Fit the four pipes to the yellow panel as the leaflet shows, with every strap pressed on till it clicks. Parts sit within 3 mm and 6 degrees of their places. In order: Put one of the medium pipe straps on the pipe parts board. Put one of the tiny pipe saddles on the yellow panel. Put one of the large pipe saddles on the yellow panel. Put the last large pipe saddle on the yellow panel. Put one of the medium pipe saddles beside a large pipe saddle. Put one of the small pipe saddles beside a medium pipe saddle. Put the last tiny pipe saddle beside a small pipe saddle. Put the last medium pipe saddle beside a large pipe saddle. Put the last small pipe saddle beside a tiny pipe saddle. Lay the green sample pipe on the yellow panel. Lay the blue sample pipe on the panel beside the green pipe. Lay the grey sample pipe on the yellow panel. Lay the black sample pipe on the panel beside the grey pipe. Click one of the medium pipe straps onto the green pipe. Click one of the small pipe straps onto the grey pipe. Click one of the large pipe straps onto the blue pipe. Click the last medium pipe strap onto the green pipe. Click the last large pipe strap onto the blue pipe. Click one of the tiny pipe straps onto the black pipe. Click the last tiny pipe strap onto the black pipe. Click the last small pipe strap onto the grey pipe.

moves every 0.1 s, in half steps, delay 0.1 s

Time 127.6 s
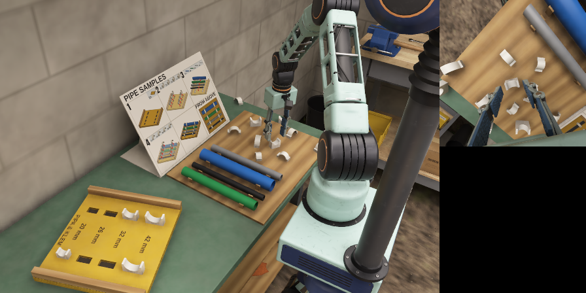C538 R553718554499600499410499456053e569584496

hold
hold
hold
R500510500
R500522500
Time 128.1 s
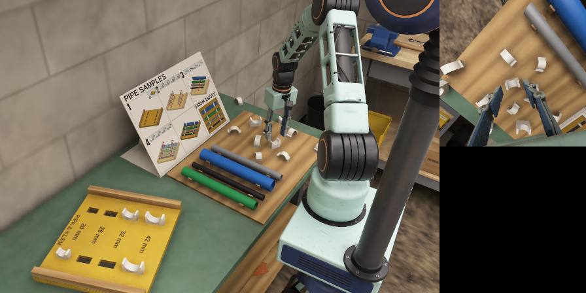C538 R553718554499600500410499455053e569584496

R500530500
R500530500
R500524500
R500516500
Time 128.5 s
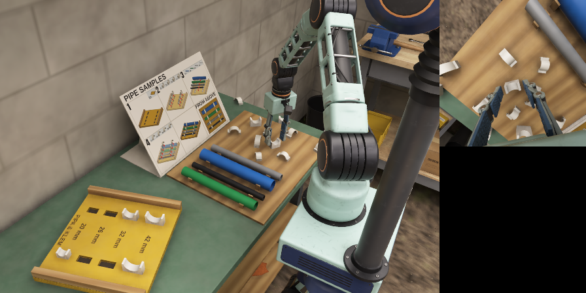C538 R553724554499600500410499455053e568587498

R500508500
hold
R500500500502500500476
hold
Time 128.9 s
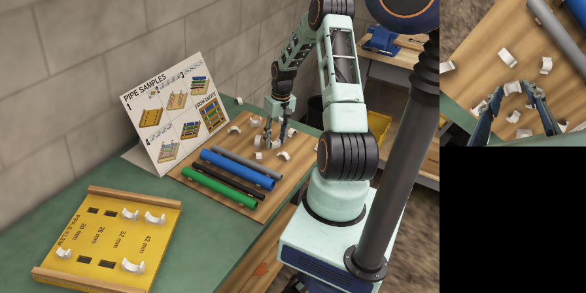C538 R553726554499600500411499455053e568589499

hold
hold
hold
hold
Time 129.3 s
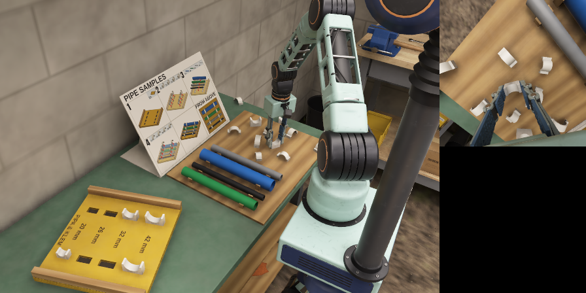C538 R553726554499600500411500455037e568589499

hold
hold
R496478499
R490456496e505474481
R466446486500504500500
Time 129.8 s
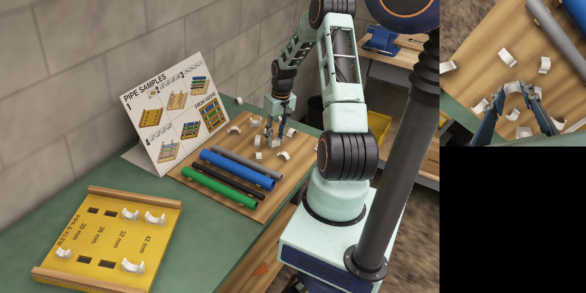C538 R552723554499600501411500455037e568587498

R440450473498508500500
R419462464498512500500
R410474458498512500500
R406482455500512500500
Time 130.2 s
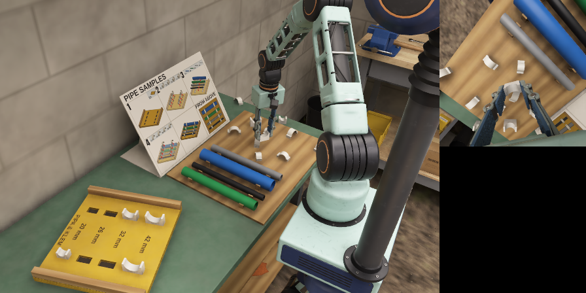C538 R539713547500600500408500462037e562580492

R405488453500512500500
R407492453500512502500
R407496451498514502500
R407498451500514502500
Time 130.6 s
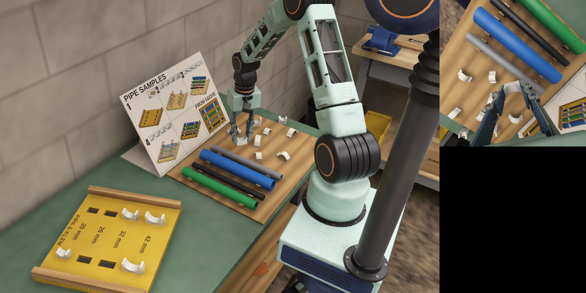C538 R518711537500600500405500470037e550576486

R405498449500512500500
R408498448500512500500
R408500446500514502500
R410500446500512502500
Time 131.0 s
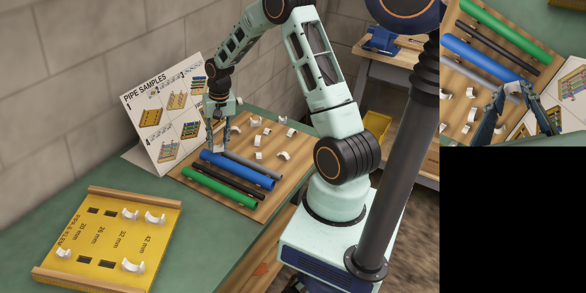C538 R498710525500600500402500480037e538576480

R410500444500512500500
R411500442500512500500e452508473
R413500442500512502500e456510474
R413500440500512502500e454512472
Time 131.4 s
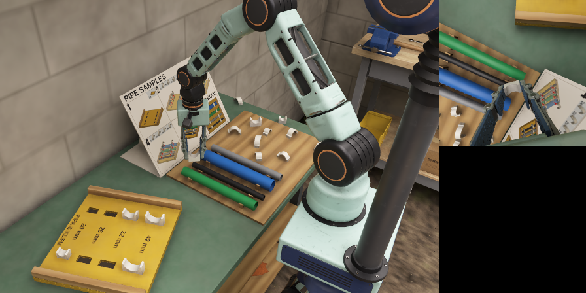C538 R479710512500600500401500489037e527577473

R411500438500514502500
R412500436500514500500
R416500435500512500500
R416502435500512502500
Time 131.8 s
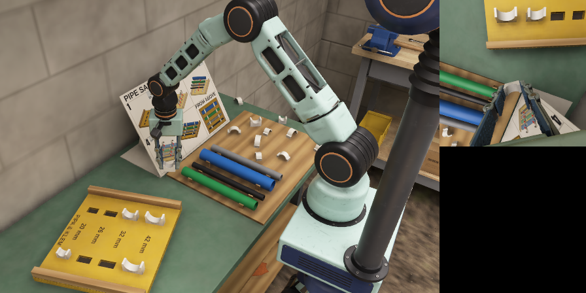C538 R460711498500600500400500500037e516580466

R418502435500512502500
R416504433500512502500
R419506431500512502500
R420510432500512502500
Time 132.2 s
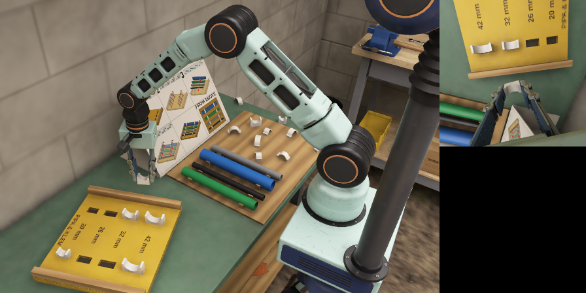C538 R442711483500600499400500509037e506585458

R422514432500512500500
R428520435500512500500
R437528440500510502500
R455534458500508502500
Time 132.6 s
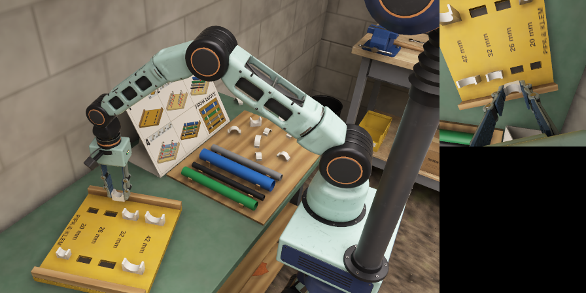C538 R426715468500600499402500518037e496593449

R474534475
R490522490
hold
hold
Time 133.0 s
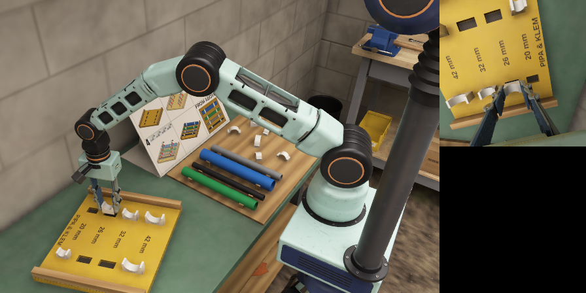C538 R421721463500600499402500521037e491600446

hold
R500506502
R500512502
R500512502
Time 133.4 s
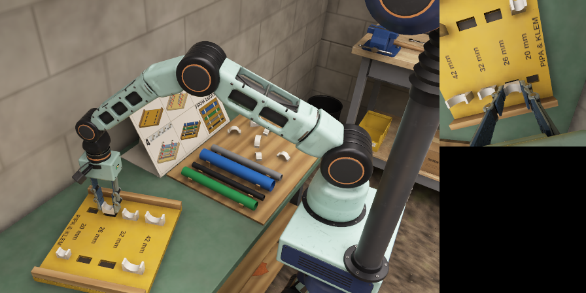C538 R421721464500600499402500521037e491601446

R498508500
R500506500
R500506500
R500510500
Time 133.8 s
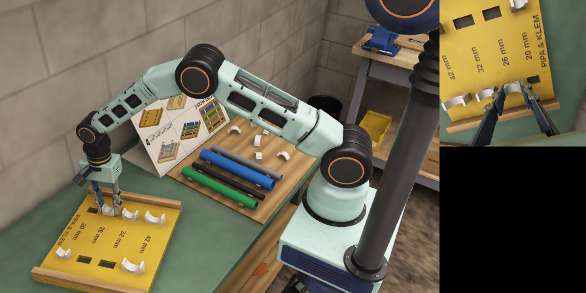C538 R421723464500600499402500521037e491602446

R500514500500502500500
hold
hold
R500502500500500500515
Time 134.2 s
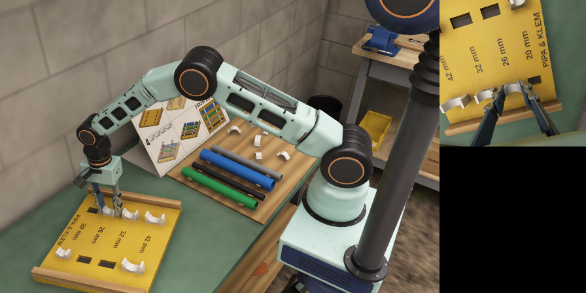C538 R421725464500600499402500522037e490603446

R500502500500500500508
hold
R500500500
R500496500
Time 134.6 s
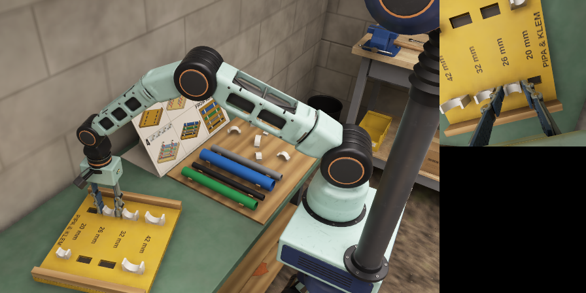C538 R421725464500600499402500522045e490603446

R500476500e507486505
R505456505
R530456527
R556468550502498500500
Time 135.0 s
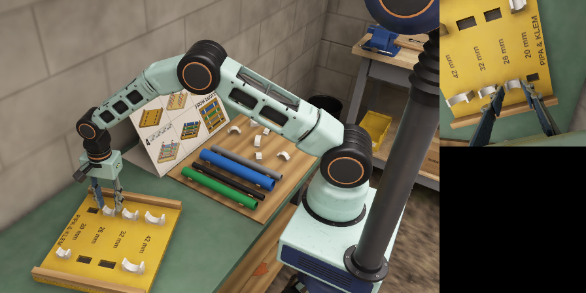C538 R422719465499600499402500521045e492600447

R574480567
R583486573500498498500
R583494573500498498500
R583496573
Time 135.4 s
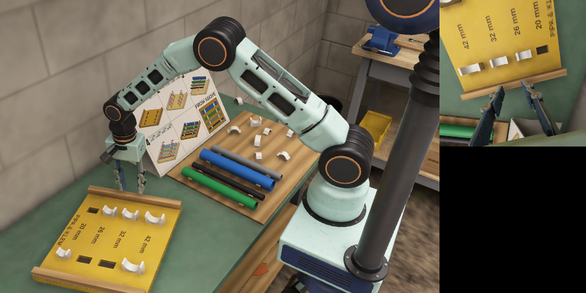C538 R438715480499600500402499520045e500590453

R583498573502498498500
R584498575
R583500573
R582500575502500498500e544486542
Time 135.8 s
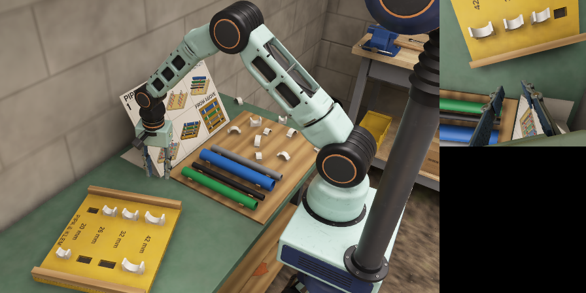C538 R456715496499600502402499519045e509584461

R583500573502498498500
R585498573
R585500573500498498500
R583500573
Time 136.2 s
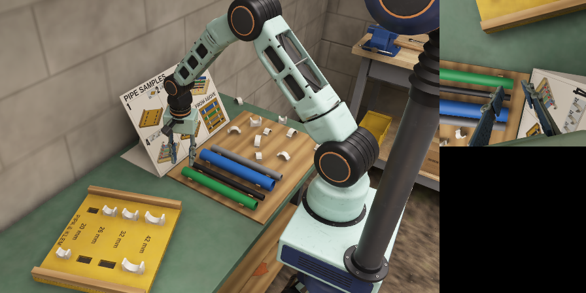C538 R474715512500600503402499518045e519581470

R583500573502498498500
R583500573
R583500573
R584500575502498500500
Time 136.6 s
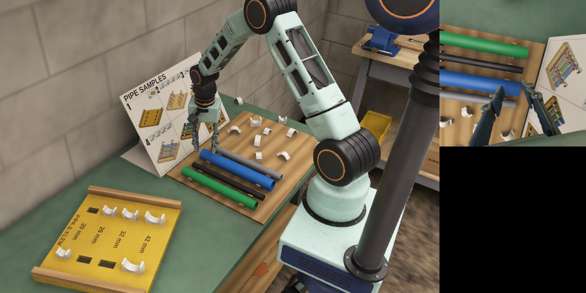C538 R492715529500600504401500516045e528580478

R583500573
R581500573
R583502573502500498500
R583500573502498498500
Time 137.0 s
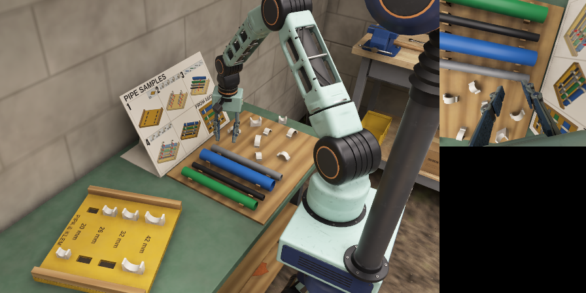C538 R510715546500600504401499515045e538582487

R583500571502498498500e551518535
R583500573
R584500575502498500500
R583500573504498501500
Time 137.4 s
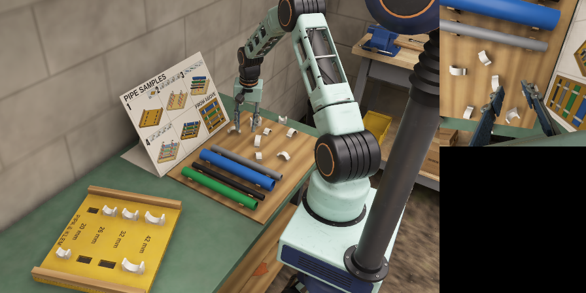C538 R528715562500600505401499514045e549587494

R581502573
R582502575502498498500
R583504573
R583504573502498498500
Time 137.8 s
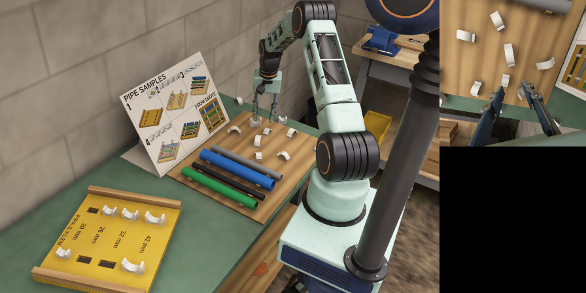C538 R545715578500600507401499512045e559594502

R576504568
R570506563504498501500
R558510551
R542514538
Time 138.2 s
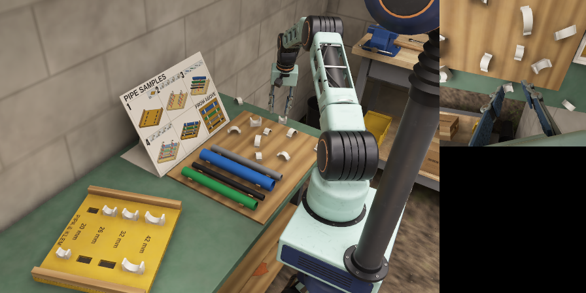C538 R562716593499600508401499511045e567606508

R519510520502500498500
hold
R500498500
hold
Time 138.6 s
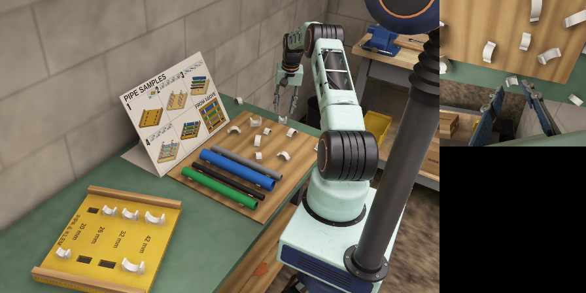C538 R565718597500600508401499511045e570612511

R500502500
R500516500
R500530500
R500538502500502500500
